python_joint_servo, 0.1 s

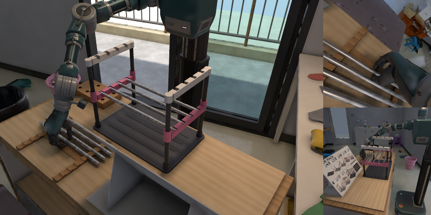R joints 82 18 -117 56 79 -43 51, 683 -82 813, -22 1 -98, 98 0 -22, 18, tips 15 30 125, 23 63 125, 6 64 125, -10 41 66, -22 39 60. Torso joints 736. Base. Camera 1080 688 1536, -65 -50 -58, -62 78 2
arm.servo_j([1.424, 0.310, -2.040, 0.977, 1.374, -0.757, 0.894])
arm.gripper.move(0.018)
arm.move_thumb(0.015, 0.030, 0.125)
arm.move_index(0.023, 0.063, 0.125)
arm.move_middle(0.006, 0.064, 0.125)
arm.move_ring(-0.010, 0.041, 0.066)
arm.move_little(-0.022, 0.039, 0.060)
torso.move(0.736)
base.move(0.000, 0.000, 0.000)

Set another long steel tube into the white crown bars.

arm.servo_j([1.419, 0.308, -2.040, 0.973, 1.375, -0.756, 0.893])
arm.gripper.move(0.011)
arm.move_thumb(0.015, 0.036, 0.125)
arm.move_index(0.024, 0.059, 0.125)
arm.move_middle(0.006, 0.059, 0.125)
arm.move_little(-0.021, 0.039, 0.060)
